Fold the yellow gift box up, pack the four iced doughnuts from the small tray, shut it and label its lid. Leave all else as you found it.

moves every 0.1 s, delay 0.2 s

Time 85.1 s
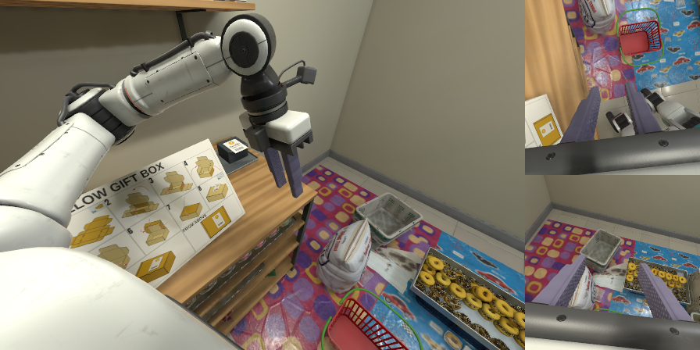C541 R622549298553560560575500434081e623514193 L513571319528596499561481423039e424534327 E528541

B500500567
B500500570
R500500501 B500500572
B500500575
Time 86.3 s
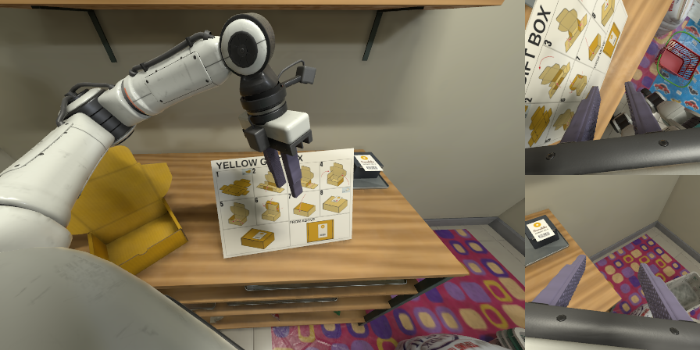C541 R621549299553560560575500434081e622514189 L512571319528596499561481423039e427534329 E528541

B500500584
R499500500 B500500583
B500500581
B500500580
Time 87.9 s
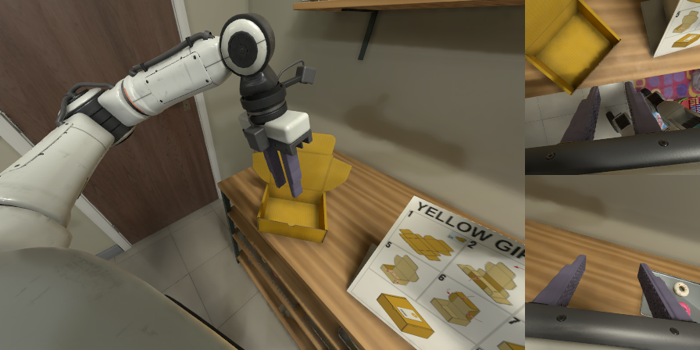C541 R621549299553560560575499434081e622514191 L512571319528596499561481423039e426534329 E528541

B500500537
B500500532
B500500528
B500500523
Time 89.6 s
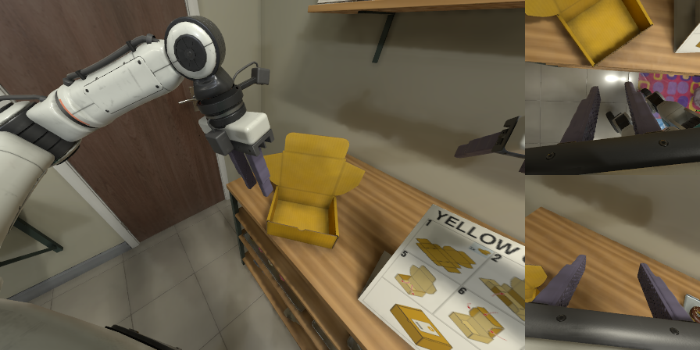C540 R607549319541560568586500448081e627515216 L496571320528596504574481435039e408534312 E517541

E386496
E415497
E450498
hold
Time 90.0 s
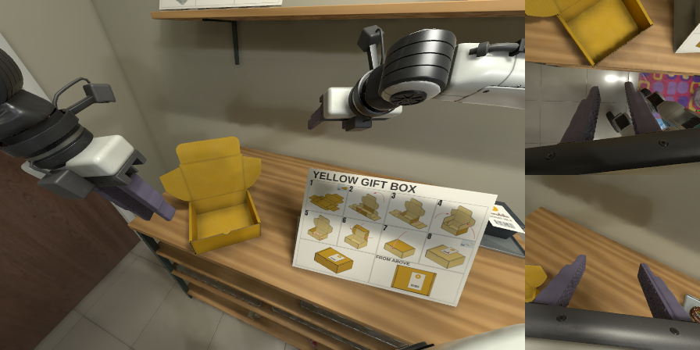C539 R533550366493560580600500509081e610515294 L443571301520596520598481491039e375534243 E481539

hold
hold
hold
hold
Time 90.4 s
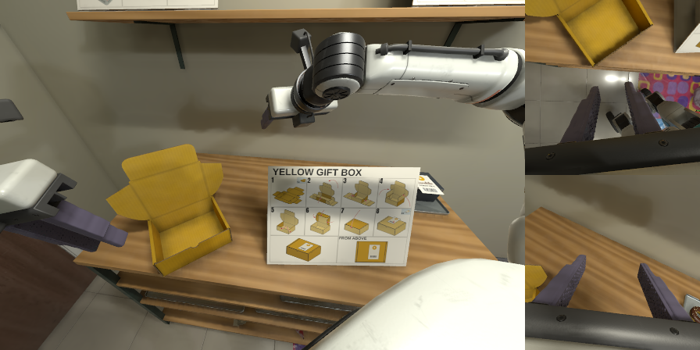C539 R509550370480560577597500525081e597515312 L431571291517596523598481508039e375535222 E472539

hold
R526509508497500498500
R553519515494500496500
R563524518493500496500
R562524519494500497500
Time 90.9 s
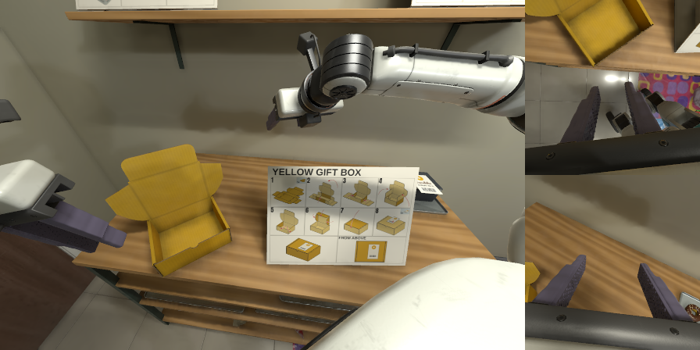C539 R513551371481562576597498526081e600518311 L431572291517596523598481508039e375535222 E471539

R558524520494500498500
R557525522493501498500
R556526526493501498500
R554527528493501499500
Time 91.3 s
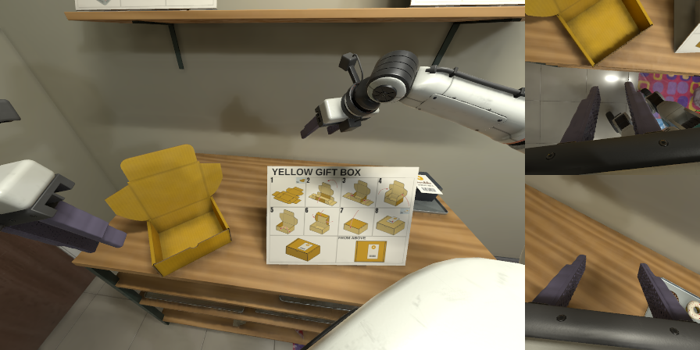C539 R543564381483571568596497526081e615534299 L431571291517596523598481508039e375535222 E471539

R552527530494502500500
R551528531495502501500
R550530530495501501500
R550531528496501501500
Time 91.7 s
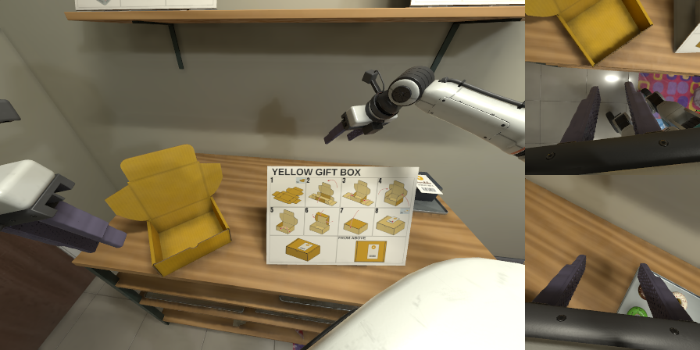C539 R567576394484578561597500525081e619539293 L431571291517596523598481508039e375535222 E471539

R550533525497502501500
R550535522497502501500
R550537517498502500500
R550540511499503500500
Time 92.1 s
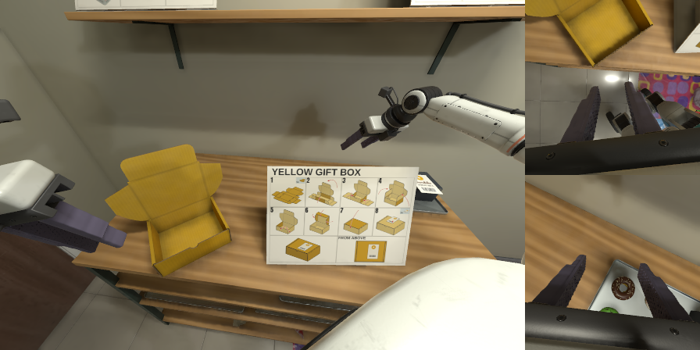C539 R587588405484581556597504523081e618539295 L431571291516596523598481508039e375535222 E471539

R549542504501503500500
R547543498504503500500
R540543492508504498500
R531540489511505497500
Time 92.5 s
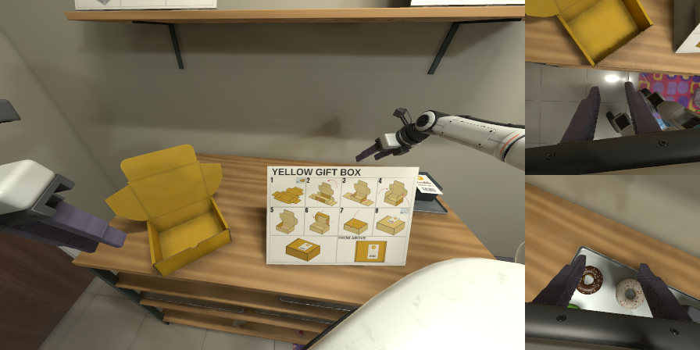C539 R609606410485582555598505520081e616539298 L431571291516596523598481508039e375535222 E471539

R517524492508504498500
hold
hold
hold
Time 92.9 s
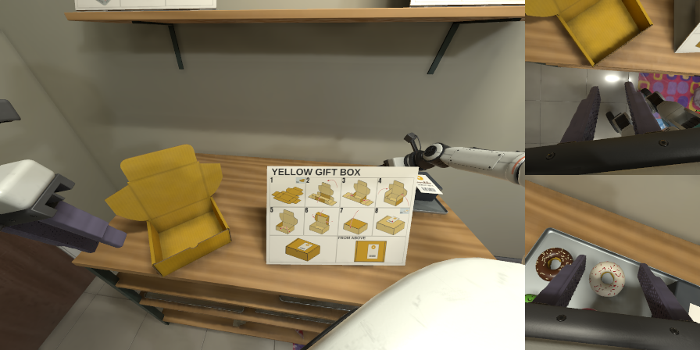C539 R623622406491574566599500514081e619541294 L431571291516596523598481508039e374535222 E471539

hold
R500500500
R499508501
R497522501
R496530501
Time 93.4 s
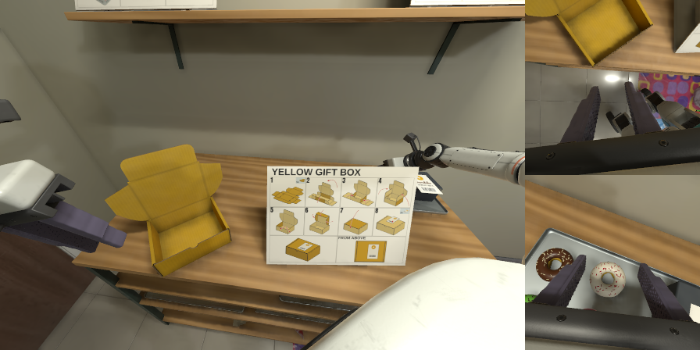C539 R623622406491575566599500514081e619541293 L431571291516596523598481508039e375535222 E471539

R499529501
R501520499
R501509499
R500502500501500500500
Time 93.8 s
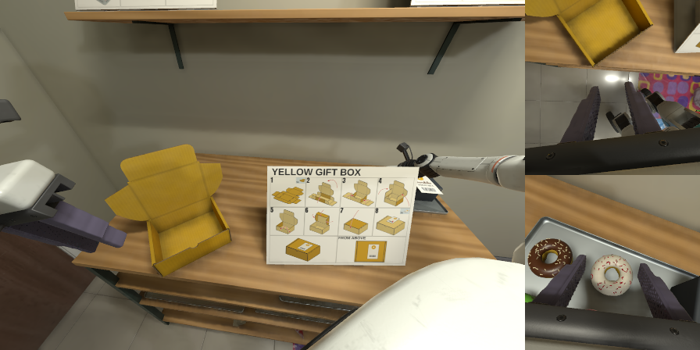C539 R622633407491575566599500514081e615543299 L431571291516596523598481508039e375534222 E471539

hold
R500500500500500500474
hold
hold
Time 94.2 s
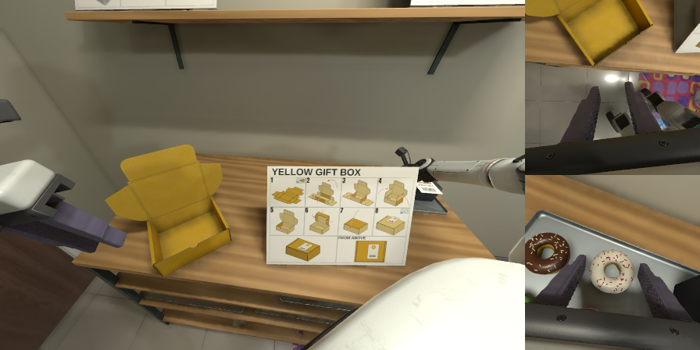C539 R622635406491574567599500514081e614544300 L431571291516596523598481508039e375535222 E471539

hold
hold
hold
R500494500
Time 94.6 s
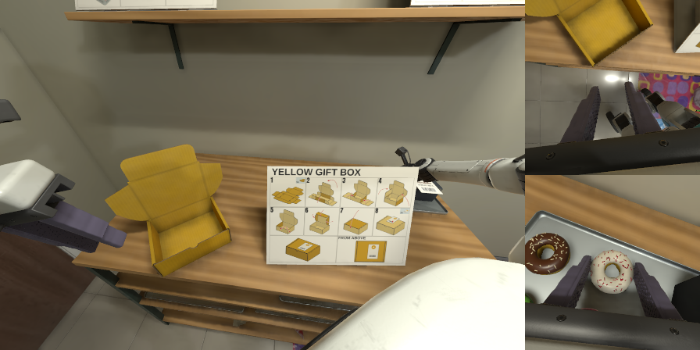C539 R622635407491574566599500514066e614544300 L431571291516596523598481508039e375535222 E471539

R500483500
R500473500
R499468500
R500473500500500500497
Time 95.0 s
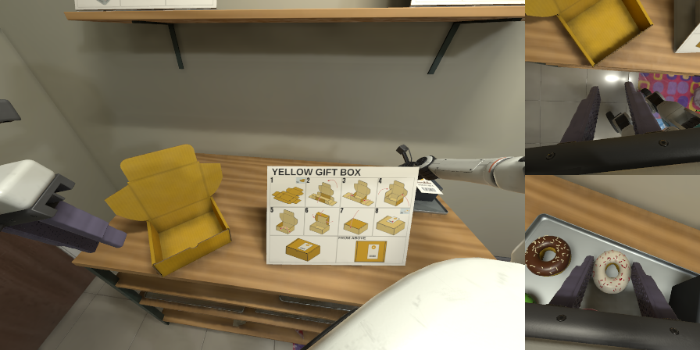C539 R622632406491574566599500514058e616543298 L431572291516596523598481508039e375534222 E471539

hold
R500498500
hold
hold
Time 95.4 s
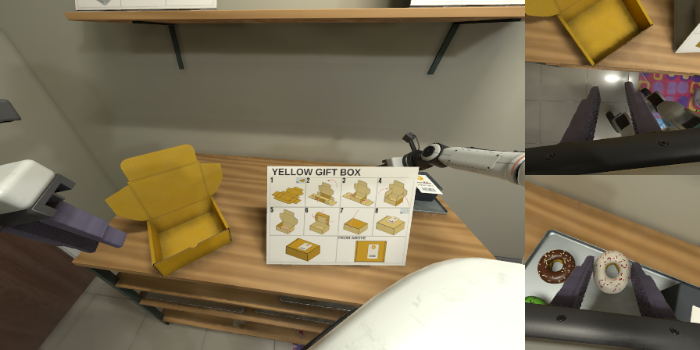C539 R622621407491574566599500514057e619541294 L431571291516596523598481508039e375535222 E471539

hold
hold
R491472496500492500500 L488500506504504500500
R480444493500484500500 L477501511507508499500
R472436489500483500500 L473501511508509499500
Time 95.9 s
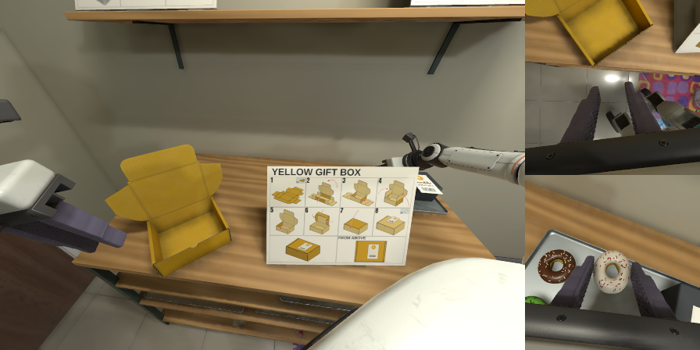C539 R621620406490575566599500516057e619541293 L430571291517596524598481507039e375534221 E471539

R466440488500483500500 L473501512509509500500
R459447487500485500500 L474501514509510500500
R451453484500487500500 L474501514509510500500
R446461482500489500500 L474501513509510500500
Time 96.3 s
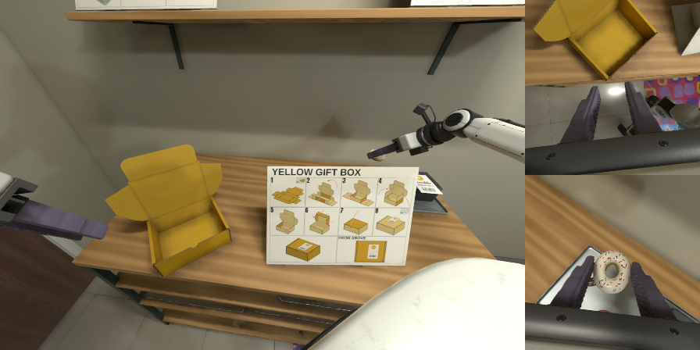C539 R609593402473574562592500540057e623541285 L418572297522592533598480491039e372539214 E471539

R442467482500490500500 L474502513509510500500
R440473482499492501500 L475503515509511500500
R438477482499494501500 L476504516509511500500
R437481482500496501500 L476504515508511501500
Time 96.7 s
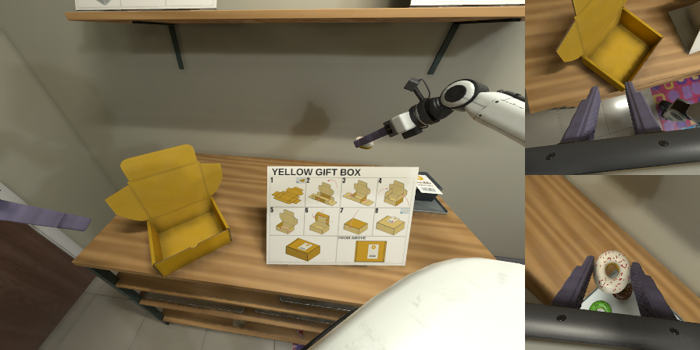C539 R584577394465574557584499554057e624540283 L407573303528587541594482472039e371542208 E471539

R436483482500497501500 L476505514508511501500
R436486482 L478507516508511501500
R435489483 L480509517508511501500
R436491483500501500500 L480509517508511501500e502503510
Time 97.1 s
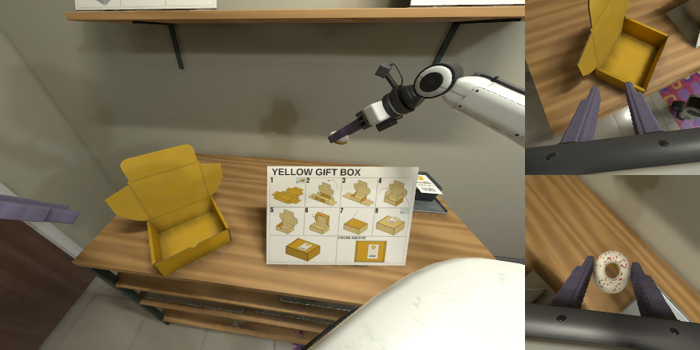C539 R556568386461574555582500558057e623539287 L396575309536581546588487454039e371546208 E471539

R436492482500502500500e479492531 L481510517507510500500e503504513
R436493482500503501500 L487512517507510500500
R436495482500503501500 L495516516507510501500
R437500480500504501500 L498517516506510501500
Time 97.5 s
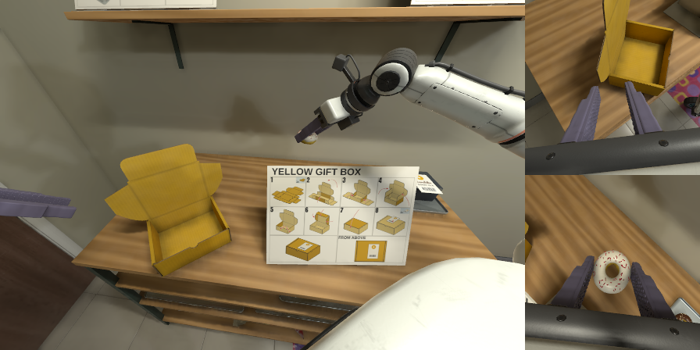C539 R531565378463574555582499557057e615536300 L388578316543577548580492441039e372548213 E471539

R437502479500504501500 L498515516506509501500
R438505478500504501500e447487534 L498509510504506501500
R439509476500505501500e443487530
R441514475500504501500e439491525
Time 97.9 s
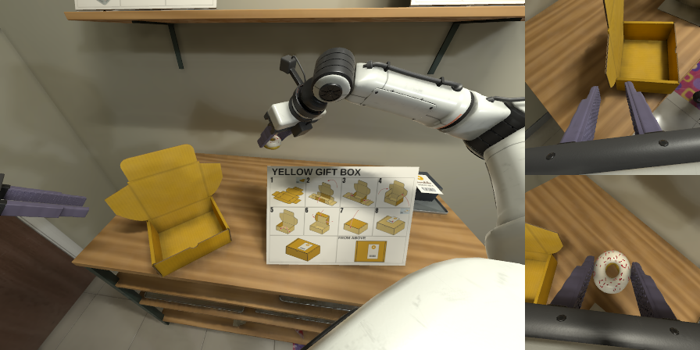C539 R499564368466574558586500551057e598531316 L387586324550572548569500428039e375552221 E471539

R442520474499503500500e437496520 L500500499500499500500
R443524475499502500500 L500500500
R445528475500501501500
R447532475
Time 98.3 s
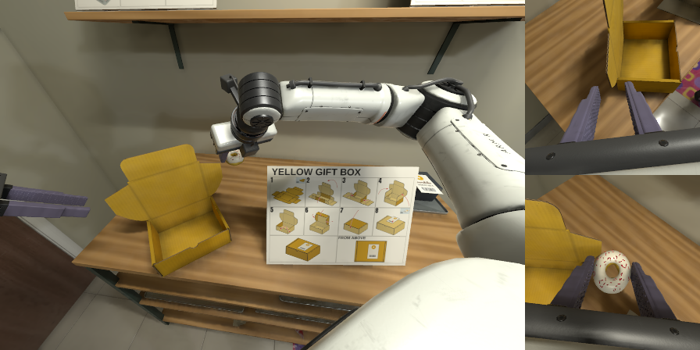C539 R473572357470574560589499545057e571527327 L386586324550572548569500427039e376552222 E471539

R448535477e442514499
R451537480500498500500e448514495
R454539482500497500500e453520492
R459540485500496501500e461521491
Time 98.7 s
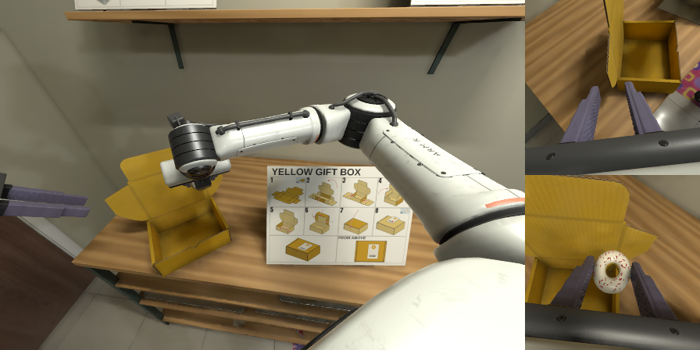C539 R449586347470574560590500544057e544532330 L386586324550572548569500428039e376553222 E471539

R463540488500496501500
R467539491500496500500
R471539493500495500500
R479541496
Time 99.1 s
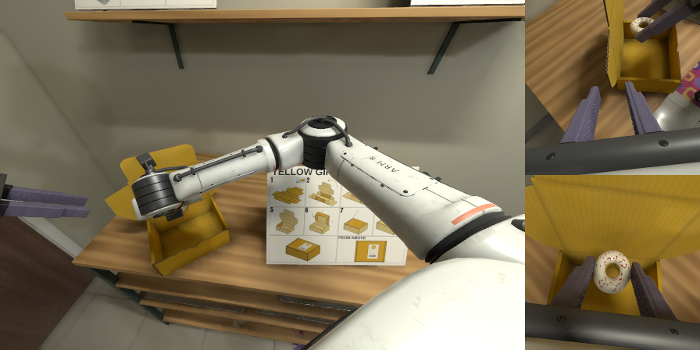C539 R433602341468574559588500548057e525541325 L386586324550572548569500428039e376553222 E471539

R487544498500497501500e489523491
R494548499e493522492
R499548501499500500520
R501533501
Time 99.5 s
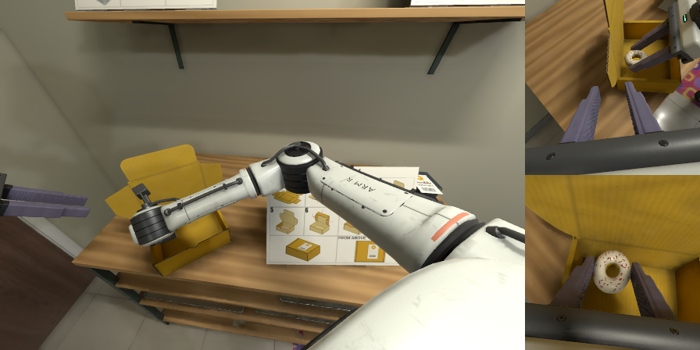C539 R423623338465574557585500552057e516552320 L386586324550572548569500428039e376553222 E471539

R501515501
R500505500
hold
hold
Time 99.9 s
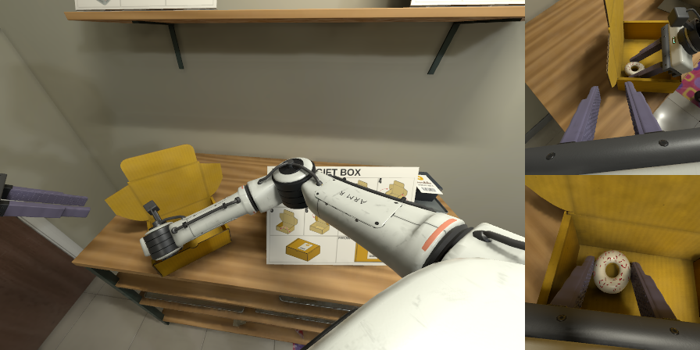C539 R423635339465575557585500552067e515560317 L386586324550572548569500428039e376553222 E471539

hold
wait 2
R500476500
R501452501501499500500
R505444501504498499500e507468511
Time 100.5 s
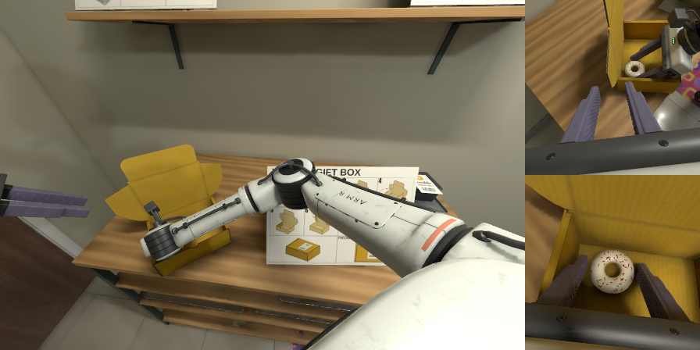C539 R423636338465575557585500552077e515560317 L386586324550572548569500428039e376553222 E471539

R512445502508495498500e512466512
R525446506516490497500e524467515
R538448511523486496500e538466518
R546452517524485496500e549466516
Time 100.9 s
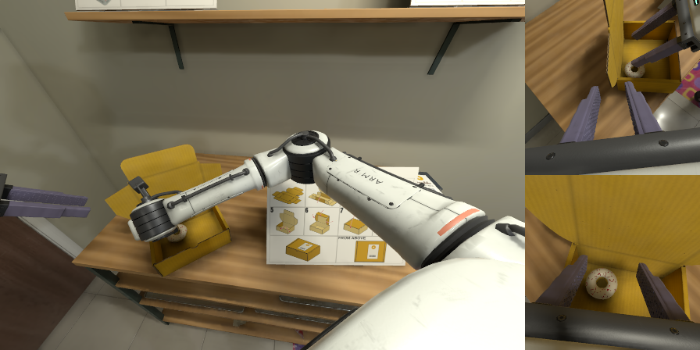C539 R427609339462569561582493557077e519547322 L387586324550572548569500428039e376553222 E471539

R548456522520486496500e557468512
R548461527515488496500e566472507
R549465531511490498503e574477500
R550471534506492499500
